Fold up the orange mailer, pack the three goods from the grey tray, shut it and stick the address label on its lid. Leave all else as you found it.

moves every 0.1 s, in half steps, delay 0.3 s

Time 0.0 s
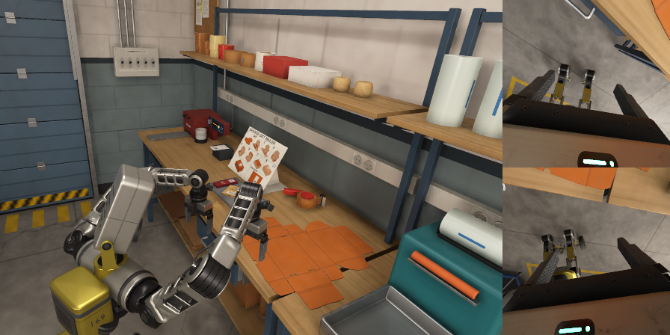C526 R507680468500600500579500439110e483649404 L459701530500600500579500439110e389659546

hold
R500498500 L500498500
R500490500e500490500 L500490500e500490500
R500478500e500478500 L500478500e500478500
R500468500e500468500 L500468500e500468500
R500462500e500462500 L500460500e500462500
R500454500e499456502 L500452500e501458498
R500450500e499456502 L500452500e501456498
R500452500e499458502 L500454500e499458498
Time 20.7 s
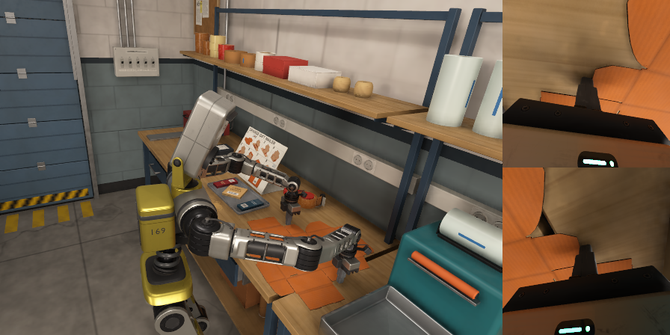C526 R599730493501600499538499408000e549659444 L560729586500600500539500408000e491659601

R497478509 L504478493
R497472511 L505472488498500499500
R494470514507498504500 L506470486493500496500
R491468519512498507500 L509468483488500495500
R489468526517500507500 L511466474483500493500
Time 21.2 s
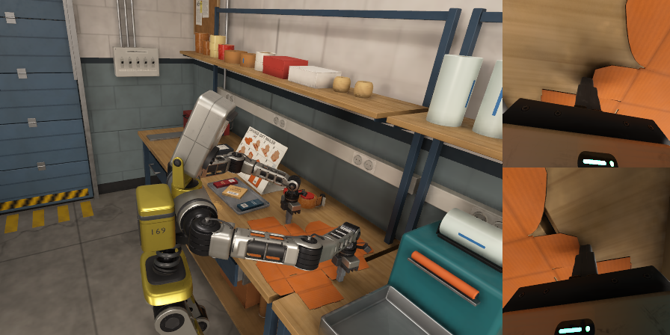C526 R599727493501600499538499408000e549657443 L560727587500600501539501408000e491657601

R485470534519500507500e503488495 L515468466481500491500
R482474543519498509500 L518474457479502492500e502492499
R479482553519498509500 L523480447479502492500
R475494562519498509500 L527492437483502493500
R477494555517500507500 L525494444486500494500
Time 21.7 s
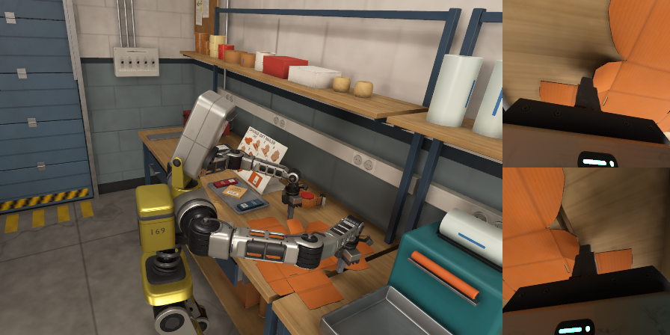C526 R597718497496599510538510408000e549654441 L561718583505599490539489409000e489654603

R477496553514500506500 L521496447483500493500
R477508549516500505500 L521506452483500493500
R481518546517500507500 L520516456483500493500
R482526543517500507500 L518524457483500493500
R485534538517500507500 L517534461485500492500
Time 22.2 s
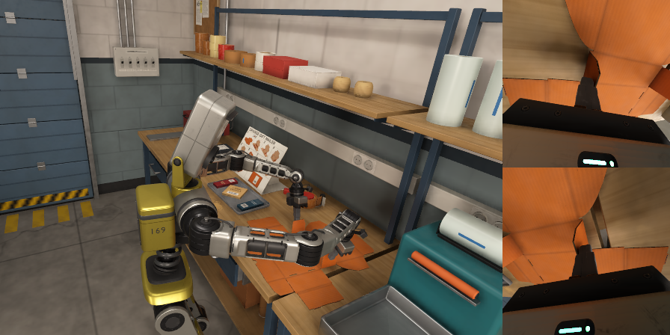C526 R592716511490597524537526411000e549655444 L567715569510596476537474411000e492656600

R487538531514500506500 L515540468488500493500
R492536521509500503500 L510538478491500497500
R494532514505500503500 L507532488493500498500
R498522507 L503522495
R499512502 L499512498
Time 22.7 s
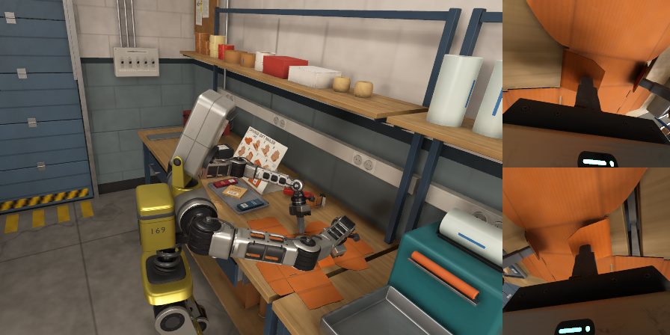C526 R587724522484591539535542416000e548664448 L572724557516591461535458416000e494664595

hold
R500504500 L500504500
R503486495496500499500 L497486503505500503500
R505466488493500496500 L495464510507500504500
R511442474488500493500 L489442524512500505500
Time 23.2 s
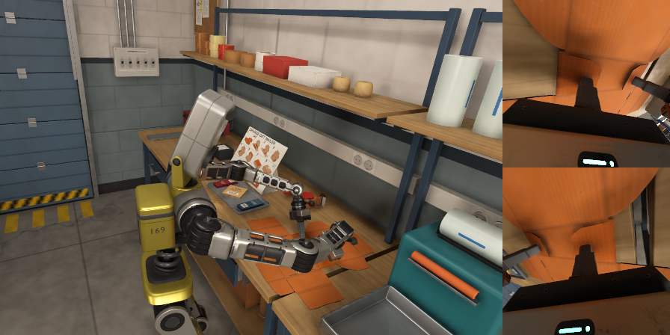C526 R586727524483590540535544417000e548665449 L573726556517590459535456417000e494666595

R514430464483500493500 L484430536517500507500
R519426459481500491500 L482426543519500509500
R513430452479500492500 L474430544522500510500
R477450444481500493500 L444450521519500509500
R435472438486500494500 L412472493514500506500
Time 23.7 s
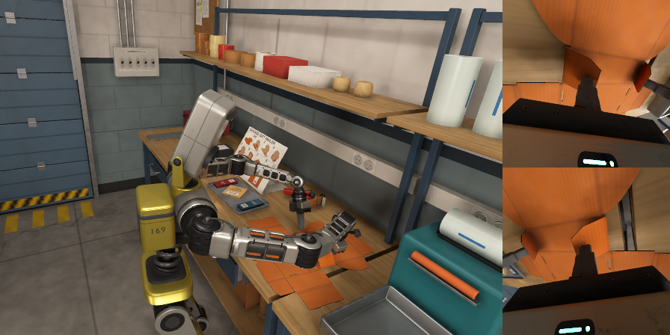C526 R589714518488595530537533413000e549655445 L570713562513594469536467413000e493655598

R418488429488500495500 L392488489512500505500e441476554
R415498420488500495500e478484406 L383498494511500507500e438478550
R417506415487500498500 L380506499511500507500
R419510412489500497500 L379512502511500507500
R422520411489500497500 L380520503511500507500
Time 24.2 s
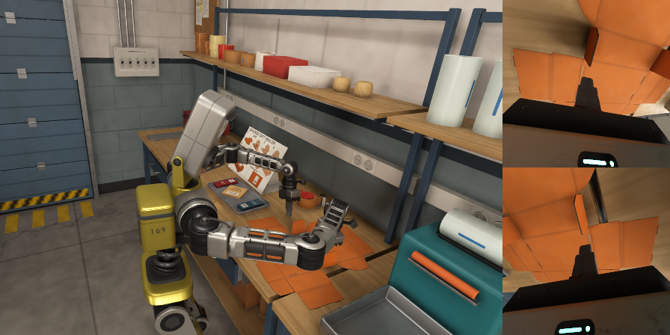C526 R577704501494599516538517409000e546648425 L549704565508598484538483409000e480647610

R424528410488500495500 L385528506511500507500
R436542421486500496500 L398542508511500507500
R449556436489500497500 L416556507510500505500
R466548458492500500500 L447548506507500504500
R483524480 L475526501e492504502
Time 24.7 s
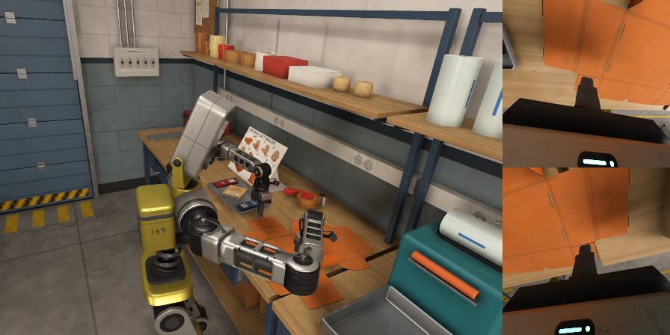C526 R557708479499600506539506408000e538648407 L520708566503600494539493408000e466647619

R496508493e497496497 L492508500e498496501
hold
R500500500499500498500 L500500500
hold
hold
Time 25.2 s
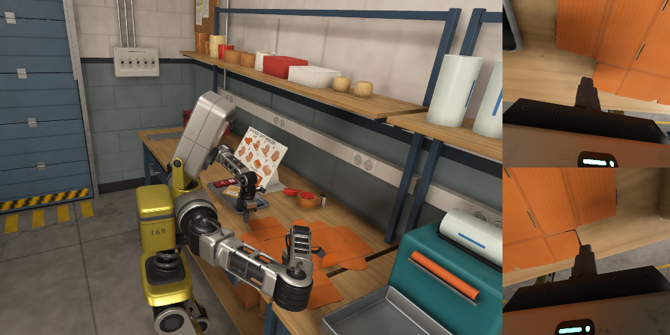C526 R549717469500600500538500408000e533651400 L507717568500600500539500408000e460649621

R500520500 L500520500
R500542500 L500542500
R499550498 L500550500
R498548499 L500548500
R498536501 L500536500
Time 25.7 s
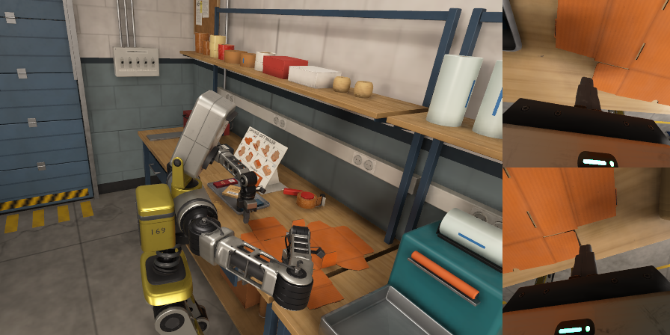C526 R549719469501600500539499408000e533651400 L507719568500600500539499408000e460650621

R500524500 L499524498500502500500
R497512505 L502512493
R495504512 L505504488
R493504517 L507504483
R491504519 L508504485
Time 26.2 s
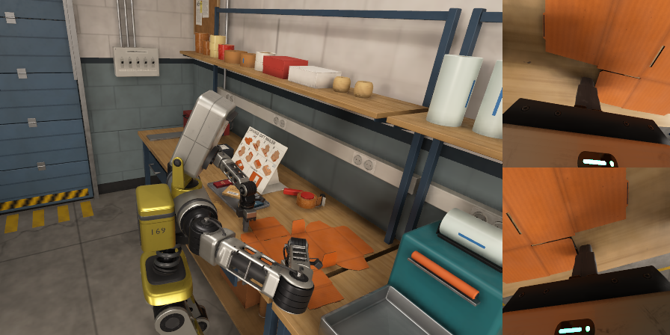C526 R549730469501600500538499408000e534655401 L507729567500600500538500408000e462655620

R492504515
R496502507 L504502493
R496496507 L504496493
R497488509 L504488493
R495480510 L504478493498500499500
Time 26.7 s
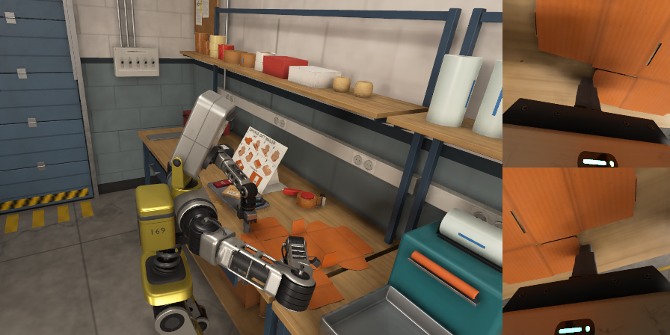C526 R548730471501600498538498408000e536655403 L508729565500600501538501408000e465656619

R493474511 L503474491
R494470514509500503500 L506470486493500496500
R493466519514500506500 L507466483486500494500
R489466526517500507500 L511466476483500491500
R485470534519498509500 L513470469481500491500
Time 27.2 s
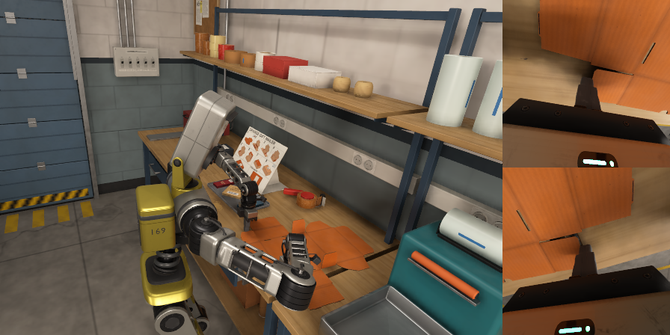C526 R548726472501600498538498408000e536654403 L509726565499600501539501408000e465654619

R480476544522498510500 L519474459479502492500e502492499
R477482553522498510500e507494508 L521480447479502492500
R476492558517500507500 L524490442483500493500
R478490557514500506500 L525490444485500492500
R476498551517500507500 L523498447483500493500
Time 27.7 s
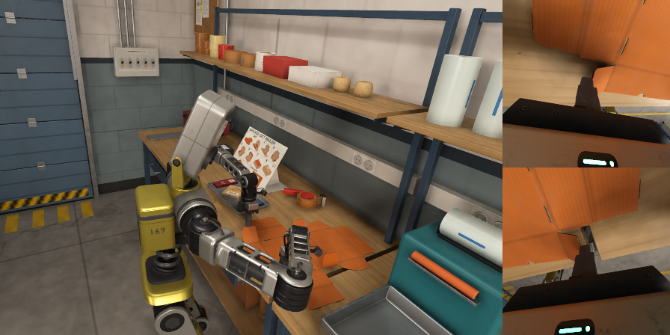C526 R544717479494599514538515409000e535652402 L511717558506599486538485409000e463651620

R479506548517500507500 L521508452483500493500
R481516546517500507500 L520516456483500493500
R483522541517500507500 L517520461483500493500
R491516524 L511514476
R497504509504500501500 L503506491
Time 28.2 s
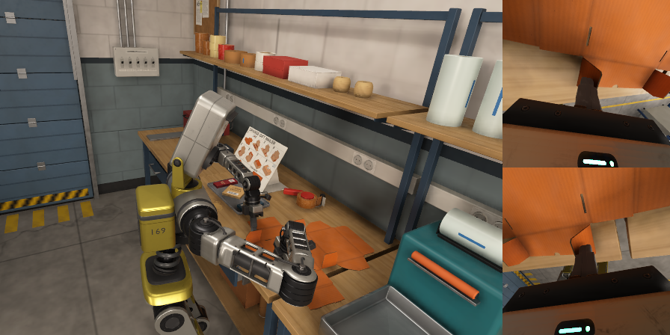C526 R539716492489596527537529412000e538654406 L517716545512596473537470412000e469654617

hold
hold
hold
hold
R493520512505500503500 L507518488493500498500
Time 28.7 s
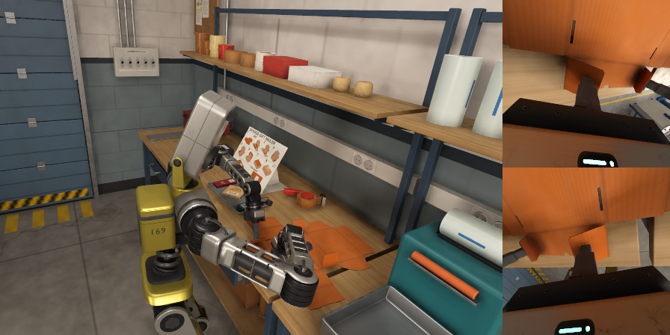C526 R537719498486593534536537414000e538656408 L519719539515593466536463414000e471657616

R489536524510500505500 L511536476488500495500
R490540522509500503500 L510540478491500497500
R496532514507500502500 L504532486495500497500
R497522505 L502520493
R499512502 L501512498
hold
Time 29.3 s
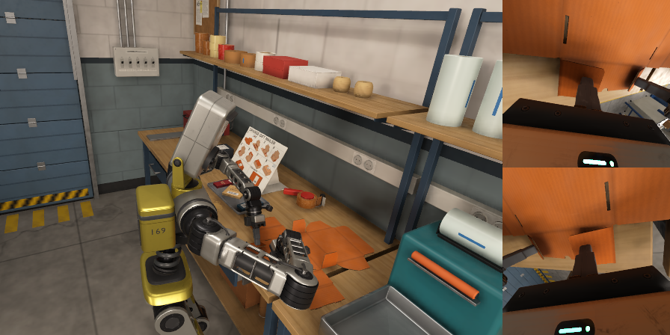C526 R535725501484591539535542416000e539660409 L521725535516590460535457417000e471662615

R500504500498500501500 L500504500
R501486496496500499500 L497486505503500503500
R505466488493500498500 L495464512507500504500e503470503
R509442476488500495500 L491440524512500505500e498456507
R514430464483500493500 L485430534516500505500e492452509
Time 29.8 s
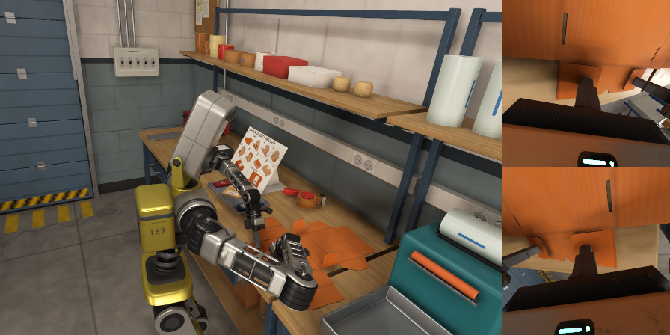C526 R535727502484590540535543417000e539661410 L521727535517590459535456417000e471663615

R518426457479500492500 L482428543519500509500e492444509
R525430451476500491500e497474497 L480430550522500510500e489446505
R544450440481500491500e488466481 L487450573519500509500e470466511
R565472432486500494500 L496472595515500508500e450478522
R579488430488500495500 L504488608512500507500e448490520
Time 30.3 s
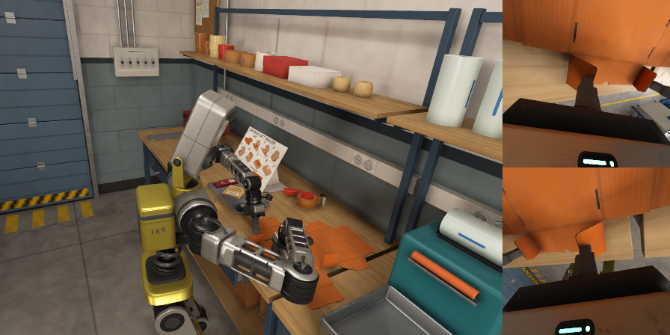C526 R538712494488595528537531412000e538652407 L518711542513595471537468412000e470652617

R584500432486500496500 L512498607512500507500e459498515
R589506437486500494500 L516508606512500507500
R591512441488500493500 L518514605512500505500
R589522441488500495500 L519522603514500504500
R585530444488500495500 L520530599514500504500
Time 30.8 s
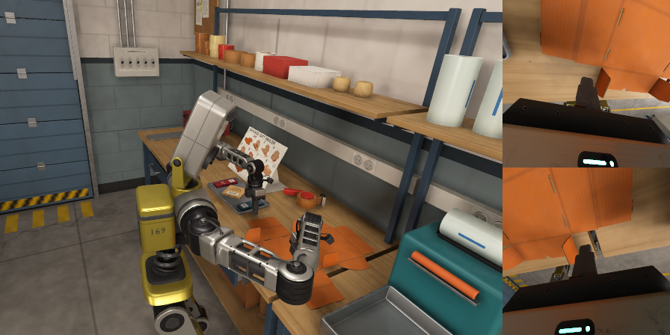C526 R555704477494599514538516409000e534648401 L518704567506599485538484409000e459647621

R573544457488500493500 L520546584512500505500
R557554468489500493500 L514554565510500505500
R536542481493500496500 L510540539507500502500
R516520491 L505520517504500501500
R503506497
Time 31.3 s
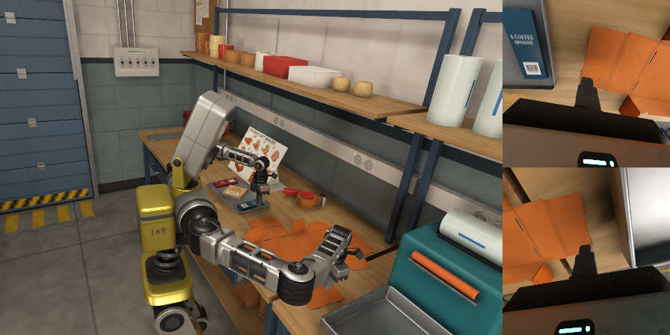C526 R580713461499600502538502408000e536651404 L523713595501600497539497408000e456650622

R500502500 L500502500502500499500
L500500500
hold
hold
hold
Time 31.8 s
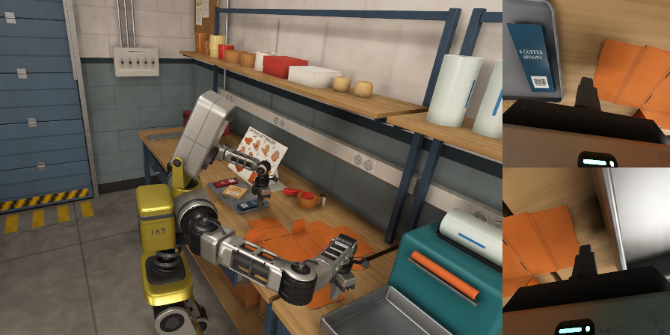C526 R583717459500600500539500408000e537651405 L524717599500600500539500408000e457651622

R502522499 L502520499
R504542501 L504542501
R504552501 L504552501e511512496
R505548503 L504548501
R502536501 L502536501
R501522502 L500524500
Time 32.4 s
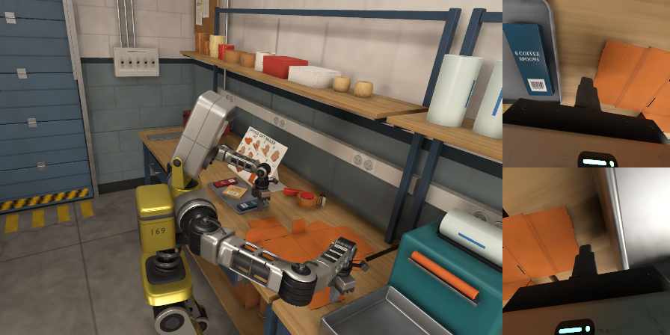C526 R584723459500600500538500408000e537654406 L525723599500600500539500408000e458653622

R498510507 L502510493
R495502510 L505502488
R492502515e504492505 L507502483
R494502514 L505502484
R495502512 L503502491
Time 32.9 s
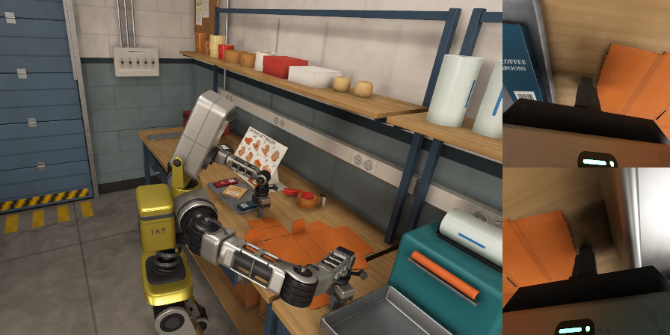C526 R584730459500600500538500408000e538656407 L525729599500600500539500408000e460655621

R498500507
R498494507 L503496497
R498486507 L503488495
R497474509 L502474493
R495464510 L503464491
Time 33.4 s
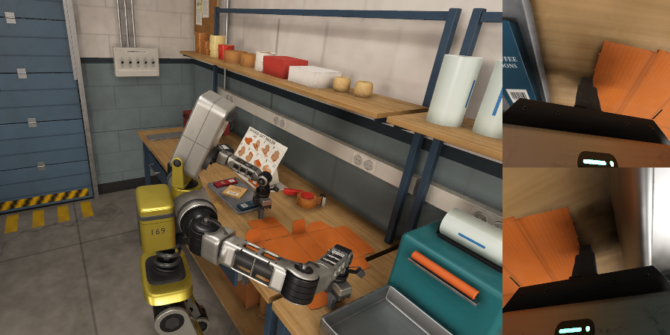C526 R583730461500600499538499408000e539655408 L526729597500600500539500408000e461655621

R495454516 L506456486
R491452519504500501500 L509452481495500497500
R489456526519500509500 L513456473481500491500
R487466533536498516500 L515464468464500484500
R482478543548498519500 L519478459452502479500
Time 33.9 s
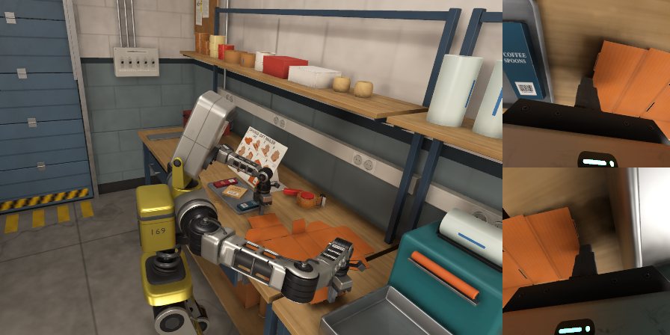C526 R582721463500600499538499408000e539652408 L527721595500600501539501408000e461652621

R478488551551500522500 L520488450449502478500
R475490556551500524500 L525488444449500478500e476518505
R478482557548500521500 L525480444452500479500e484514503
R476474558543500516500 L525472444459500481500
R477470555533500513533 L525470444466500485533
